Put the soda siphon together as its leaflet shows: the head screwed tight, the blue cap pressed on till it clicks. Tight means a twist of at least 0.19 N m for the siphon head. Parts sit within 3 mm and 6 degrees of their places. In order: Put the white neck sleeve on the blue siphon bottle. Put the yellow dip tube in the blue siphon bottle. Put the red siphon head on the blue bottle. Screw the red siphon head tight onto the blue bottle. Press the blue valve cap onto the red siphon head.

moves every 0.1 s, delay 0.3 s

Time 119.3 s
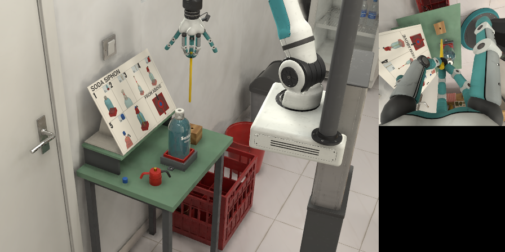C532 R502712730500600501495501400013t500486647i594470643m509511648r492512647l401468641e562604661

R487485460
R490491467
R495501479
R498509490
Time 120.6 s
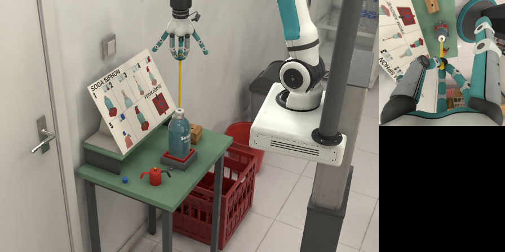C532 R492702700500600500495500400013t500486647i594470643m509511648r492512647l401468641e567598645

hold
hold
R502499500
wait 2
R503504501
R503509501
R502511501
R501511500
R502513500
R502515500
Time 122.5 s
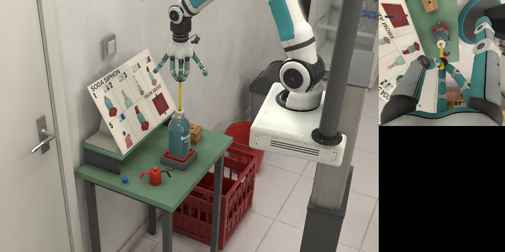C532 R492730701500600500495500400013t500486647i594470643m509511648r492512647l401468641e555605654

R501538500
R501530500
R501521500
R501513499
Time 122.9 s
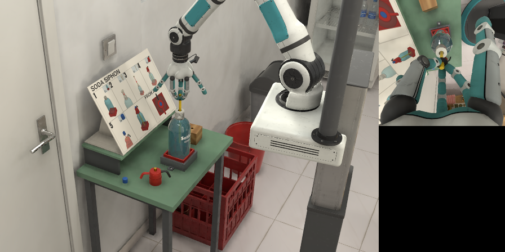C532 R492750700500600500495500400013t500486647i594470643m509511648r492512647l401468641e546612661

R501505500
R501501500
hold
hold
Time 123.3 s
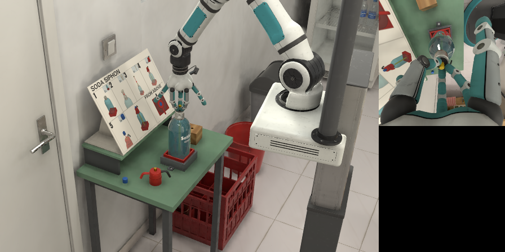C532 R492758700500600500495500400013t500486647i594470643m509511648r492512647l401468641e543615663

R501499500500498500500t500521486i500500499
R501499500500497500500t500515490i505498497m491489491r508489491l496499497
Rt500502496i511496493m498499496r500499496l493498494
Rt500493499i513496491m503506499r495506499l487496489
Rt500491500i509497493m504508500r494507500l487496489
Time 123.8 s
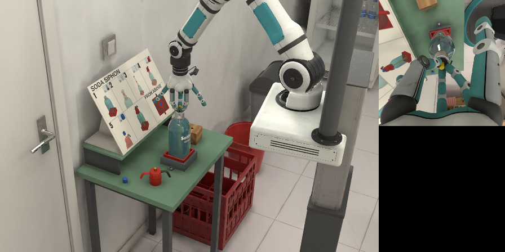C532 R492758701500600500496500400013t500486647i594470644m509511648r492512647l401468641e543616663

Rt500491501m505508501r494507501
Rt500496501i504499497m503504501r497504501l494498494
Ri504499497m501501500r499501500l495498495
Rt500501500i504499497l498499498
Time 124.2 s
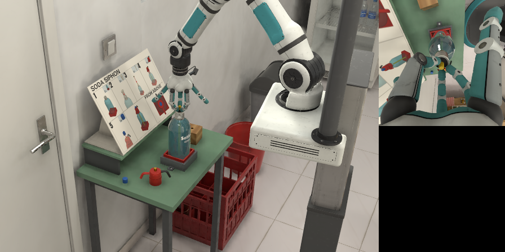C532 R492758701500600500498500400022t500480646i605466636m511515646r489515646l394466636e543616663

Rt500501500i504499496
Ri504499496
Rt500499500r500501500l496499496
R501494500t500495500i502499498m502503500r498504500
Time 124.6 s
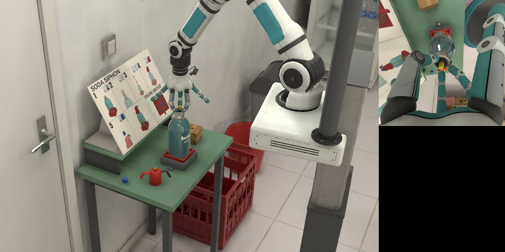C532 R492758701500600500498500400031t500477646i609465633m514519647r486519646l392465633e543616663

R501485500t500492500m505506500r496506500
R501475497500505500500t500490500m506509500r494508500
R500468492500513500500t500489500m507510500r493509500
R498473487500524500500t500490500m507509500r493509500
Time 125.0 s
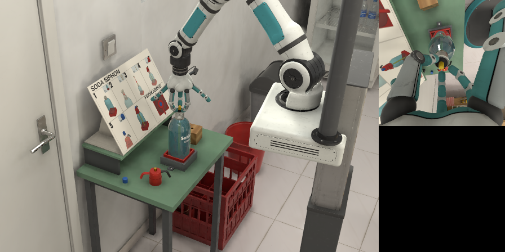C532 R492758701500600500498500400033t500475646i612464630m514519646r486520646l392465633e544615663

R497487482500533500500
R497499480500537500500
R496504479500538500500
R496505480500539500500
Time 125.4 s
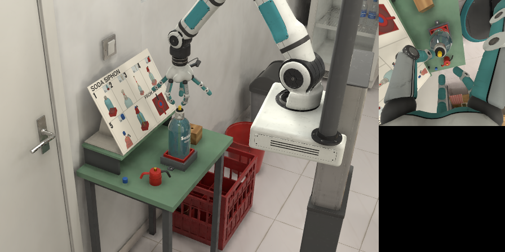C532 R492746697500600500479500402058t500462646i612463629m521530646r479529646l392465633e549609657

R496506480499539500500
R494506481499538500500
R493507481500538500500
R492508482500539500500
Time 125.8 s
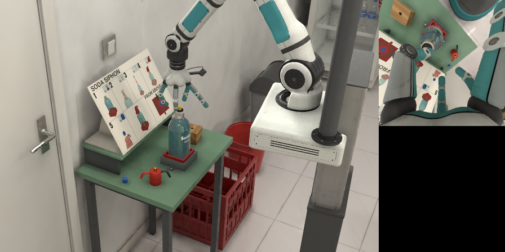C532 R490747689500600501430501429065t500459646i612463629m524533646r476533646l392465633e548608654

R491509483500539501500
R489510484500539501500
R489511484500539500500
R487512485500538500500
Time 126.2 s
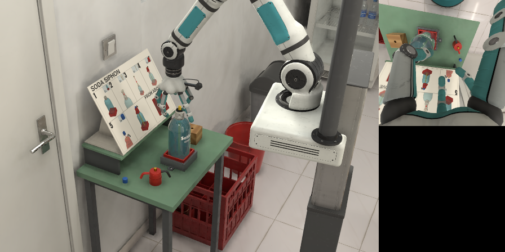C532 R486751680501600500402501479065t500459646i612463629m524533646r476533646l392465633e544610651

R486513485500538501500
R485517486500539501500
R485522486499539500500
R485531487499537500500
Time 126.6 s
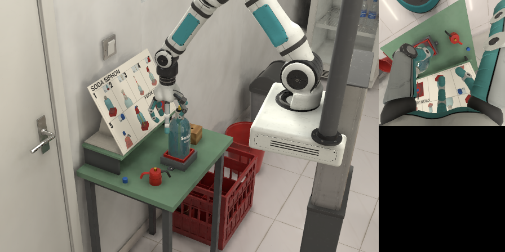C532 R481756673501600500407501536065t500459646i612463629m524533646r476533646l392465633e539613649

R486541488500534501500
R490548491500527501500
R493551494500518501500
R497550497500510501500
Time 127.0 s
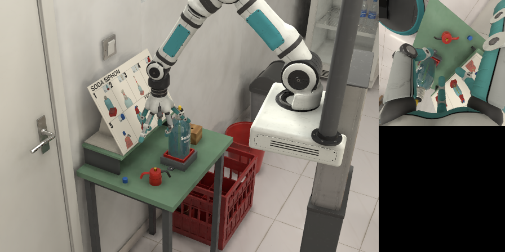C532 R473768667501600500446501584065t500459646i612463629m524533646r476533646l392465633e526624649

R500547499500504501500
R501538500
R502527500
R502514500
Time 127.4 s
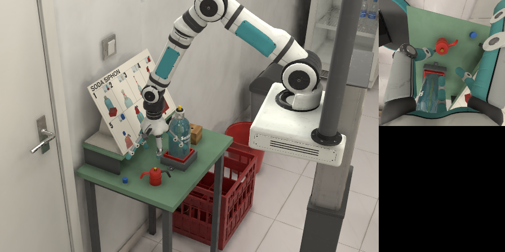C532 R470788664501600500467500595065t500459646i612463629m524533646r476533646l392465633e518636650

R502505501
hold
hold
hold
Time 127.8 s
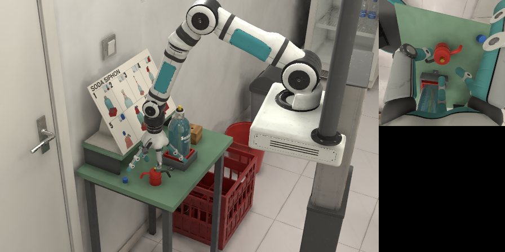C532 R470801664501600500468500595065t500459646i612463629m524533646r476533646l392465633e513646651

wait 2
R501505500
R501511500t500501500m499499500r501499500
R501516500t500505500m497496500r503497500
R501517500
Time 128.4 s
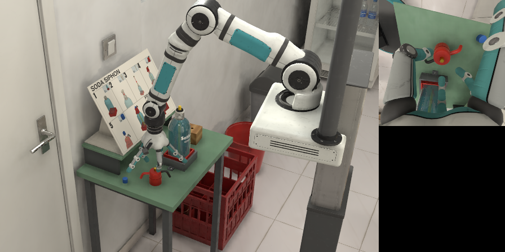C532 R470801664500600500468500595065t500459646i612463629m524533646r476533646l392465633e513646652

R501516500t500502500m499499500r501499500
R501513500t500508497i497501503m495494498r504494498l498499498
R501508500t500502500i501500500m498498500r501498500l496499496
R501504500t500505501m497496501r502496501
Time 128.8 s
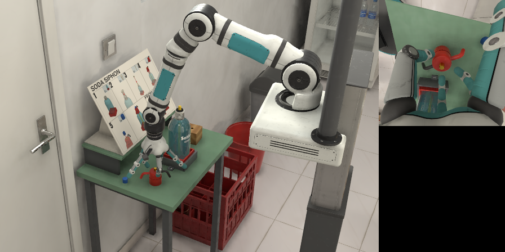C532 R470808664500600500468500595058t500464646i612463629m522530646r478530646l392465633e511652652

Rt500505501m497495501r503495501
Rt500504500m497496500r505493500
Rt500502500m497495500r503496500
Rm499498499r501499499
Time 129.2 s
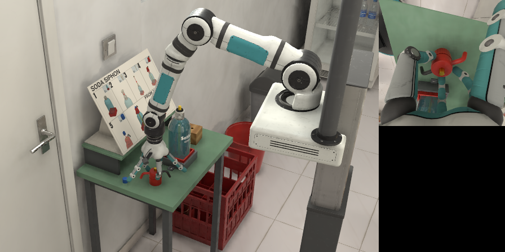C532 R470812664500600500468500595047t500469647i612464630m519526647r481526647l392465633e509656652

Rt500511495i499500500m494492496r505493496l497499498
Rt500520490i497501503m489486492r510487493l501500500
Rt500524487i494502505m487483490r512484491l504501503
Ri494502505m487482489r512483490l506502505
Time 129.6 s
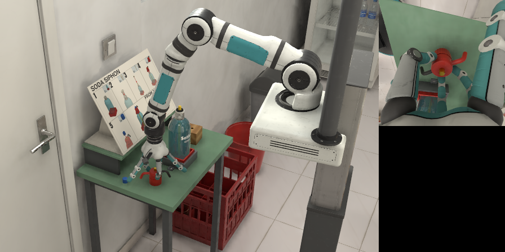C532 R470812664500600500468500595043t500470647i612464631m518523647r483523647l392465633e509655652

R502497501i494502505l506502505
R502490501i494502504l506502505
R501481500i496501503l506502504
R500468500
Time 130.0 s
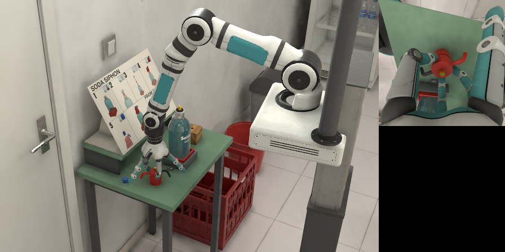C532 R470811664500600500468500595040t500473646i604466637m516523646r483523646l396466637e509655652

R501457500
R501450501l503501502
R502447501l504501502
R503446502500496499500
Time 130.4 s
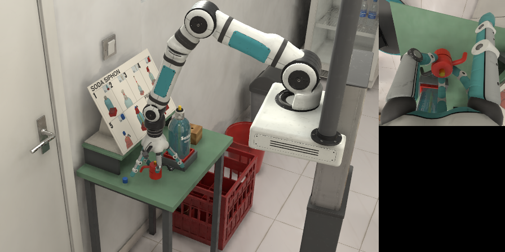C532 R470802664500600500468500595040t500473646i599468641m516523646r483523646l402468641e512649652

R504446504500492499500
R508447507500484500500l503501501
R512450510500476500500
R516457513500470499500m488481489l503501502
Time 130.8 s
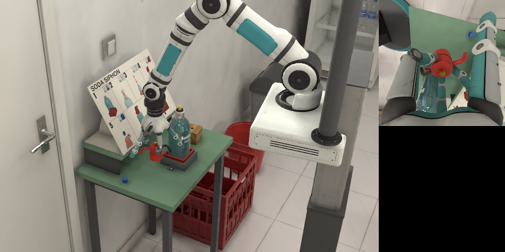C532 R471779664500600500464500593040t500473646i600468640m516523646r483523646l406469643e521632649

R518465515500465499500
R518473516500463500500
R518479516500462500500
R517483516500462499500l500500499
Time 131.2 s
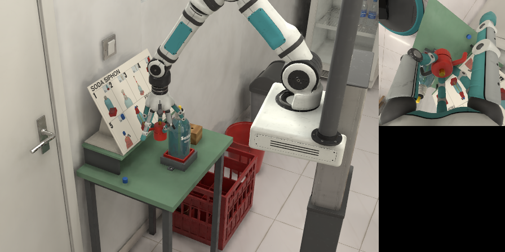C532 R476759668500600500432500573040t500473646i600468640m517523646r483523646l409470644e533617648

R515484517500462499500
R514486518500462500500
R513487518500462500500l501500500
R512488519500463500500
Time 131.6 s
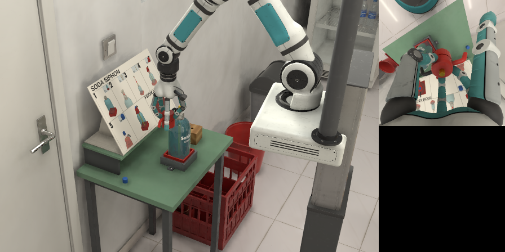C532 R483751675500600500403500525040t500473646i600468640m517523646r484523646l410471645e542610649

R510489520500463500500
R509490521500462500500
R508491521501462499500
R507492521501462500500
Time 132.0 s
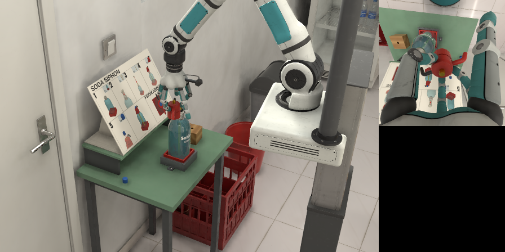C532 R488746683500600500405500470040t500473646i600468640m517523646r484523646l411471645e548608651

R506493521500462500500
R506493522500463500500
R505494520500465500500
R504499515500474500500
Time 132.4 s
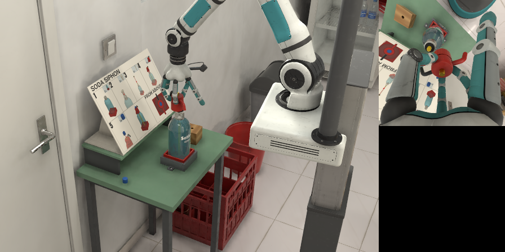C532 R490742692500600500436500423040t500473646i600468640m517523646r484523646l411471645e551607653

R503504510501483500500
R502503505501492500500
hold
R501499500500500500500
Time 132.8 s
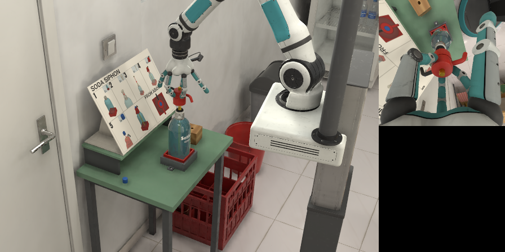C532 R492742700500600500477500403040t500473646i600468640m517523646r484523646l411471645e551608657

hold
R501499500
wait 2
R501505500
R502512500
R502515500
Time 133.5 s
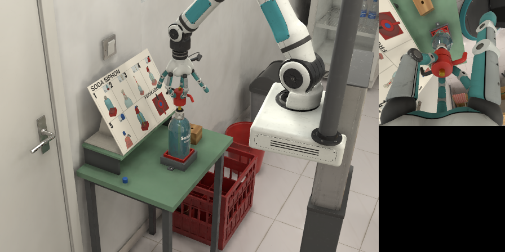C532 R492742701500600500480500402040t500473646i600468640m517523646r484523646l411471645e551608657

R502515500
R501513500m488481489r511482490
R502511500
R501510500
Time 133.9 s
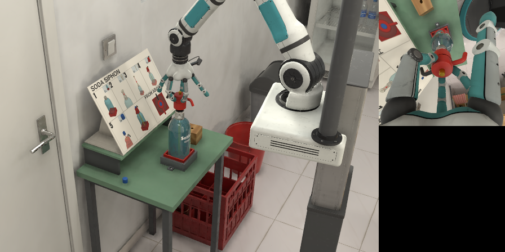C532 R492747701500600500479500402040t500473646i600468640m517523646r484523646l411471645e549610659

R501511499
R501509499
R501507499
hold
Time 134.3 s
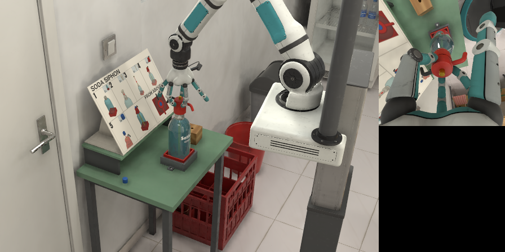C532 R492753701500600500479500402040t500473646i600468640m517523646r483522646l411471645e546613661

R501501499
hold
hold
R501501499500515500500
R501501499500531500500
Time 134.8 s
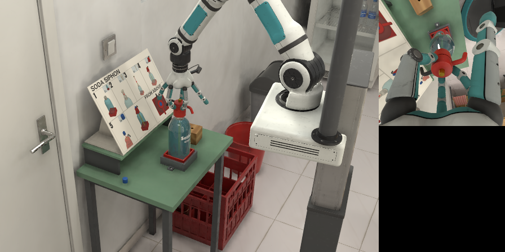C532 R492755701500600500479500402039t500472646i600468640m517522646r483522646l411471645e545614662

R502501499500544500500
R502501499500551500500
R501501499500554500500
R501501499500554500500
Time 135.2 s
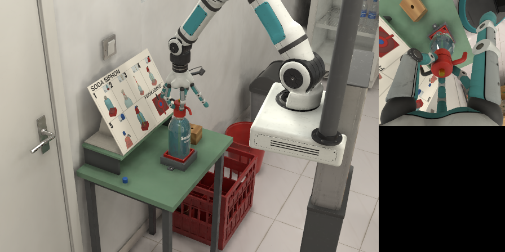C532 R492755701500600500444500417039t500472646i600468640m517522646r484522646l411471645e545614662

R502501499500554500500
R501501499500555500500
R501500499500555500500
R501500499500555500500
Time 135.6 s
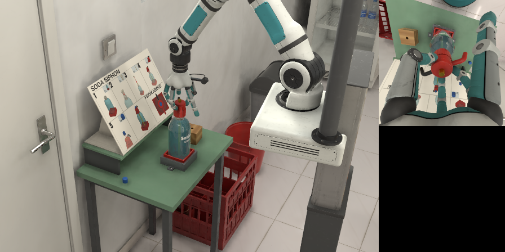C532 R492755701500600501402500482039t500472646i600468640m517522646r484522646l411471645e544614662

R501501500500554500500
R501500500500554501500
R501500500500554501500
R501500500500554500500
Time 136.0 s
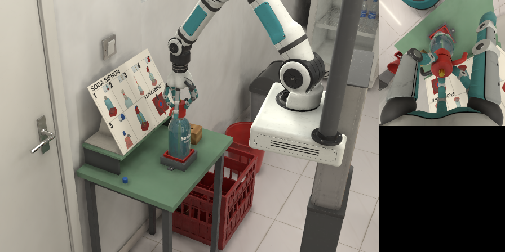C532 R492755701501600500414500551039t500472646i600467640m517522646r484522646l411471645e544614662

R501500500500554500500
R501500500500554500500
R501500500500554501500
R501500500500554500500
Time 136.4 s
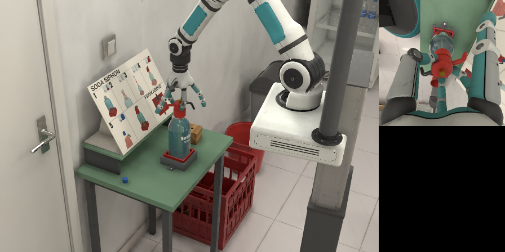C532 R492756701500600500486500599039t500472646i600467640m517522646r484522646l411471645e544614662

R501500500500554500500
R501500500500554500500
R501500500500554500500
R501500500500554500500
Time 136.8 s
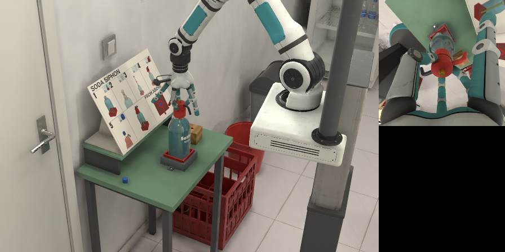C532 R492756701500600500554500584039t500472646i600467640m517522646r484522646l411471645e544614662

R501500500501554500500
R501500500501553500500t500517491m491486492r508487493
R501500500500546500500t500506498m497495498r503495498
R501500500500536500500t500499500m500501500r499500500
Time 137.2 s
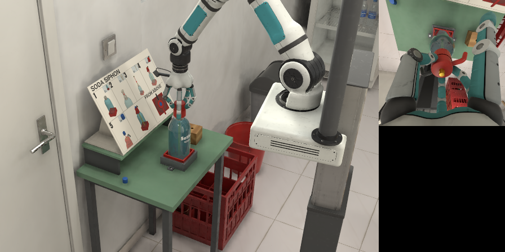C532 R492756701500600500598500520039t500472646i600467640m517522646r484522646l411471645e544614662

R501500500500521500500
Rm500501500r499500500
R501500500500501500500t500499500r499500500
Rt500497500i501500499m502502500r498502500l498500499
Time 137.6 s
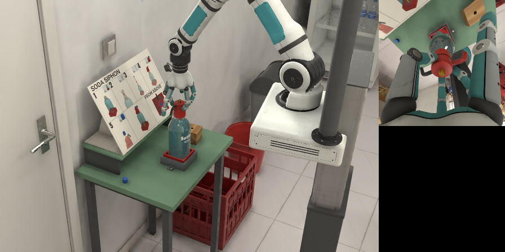C532 R492756700500600500591500458043t500471646i600468640m518524646r483524646l411471645e544614662

Rt500494500i505498496m504505500r497505500l491497496
Ri509497493r497505500l487496493
Ri508497494m502503500r498503500l487496492
R502497500l487496491
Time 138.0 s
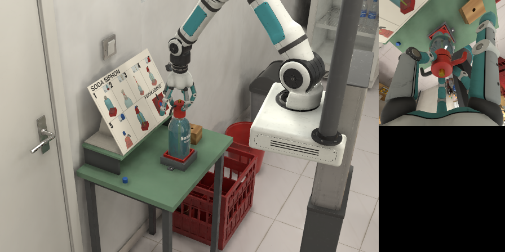C532 R492756700500600500590500457047t500468646i599468640m519525646r481525646l410471644e544614662

R501487500i504499496l489497491
R501478500500495500500i504499496
R501481500500477500500l497499497
R501489500500458500500l498499498
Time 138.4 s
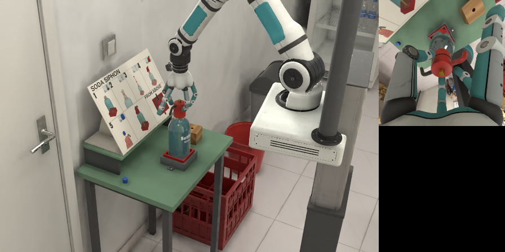C532 R492755700500600500590500457055t500464646i607465635m521529647r479529646l393465634e544614662

R501496500500449500500l498499498
R501498500500447500500l496499496
R501499500499446500500
R501499500499446500500l496499496
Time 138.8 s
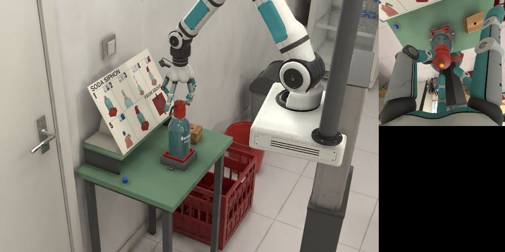C532 R492749700500600500600500498055t500464646i606465635m521529647r479529646l391465633e548611660

R501500500500447500500l498499498
R501499500500447501500
R501499500500446500500
R501499500500446500500l496499496
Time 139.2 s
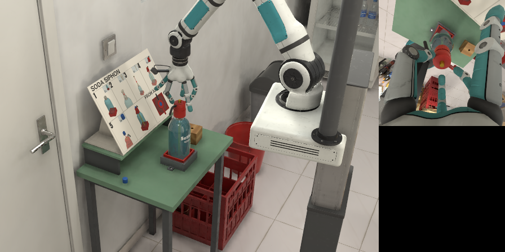C532 R492748700500600500571500571055t500464646i606465635m521529647r479529646l391465633e548611660

R501500500500446500500
R501499500500447500500
R501499500500447500500l498499498
R501499500499446500500
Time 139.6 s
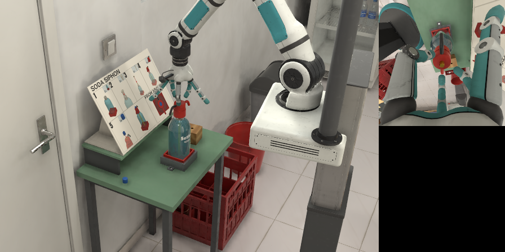C532 R492748700500600500499500600055t500464646i606465635m521529647r479529646l391465633e548611660

R502500500499446500500
R501499500500447500500l496499496
R501499500500447500500
R501499500500446500500l497499498
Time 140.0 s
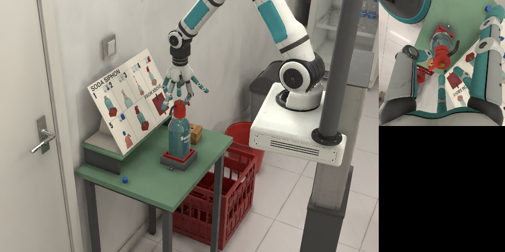C532 R492748700500600500427500569055t500464646i606465635m521529647r479529646l392465633e548611660

R501500500500446500500
R501499500500446500500l496499496
R501499500500447500500l497499497
R501499500500447500500
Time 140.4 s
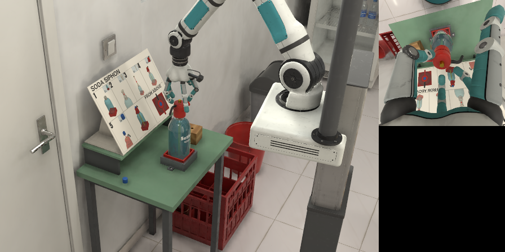C532 R492749701500600500400500496055t500464646i606465635m521529647r479529646l391465633e548611660

R502499500500446500500
R502499500500446501500
R501499500500446501500
R501499500500447500500
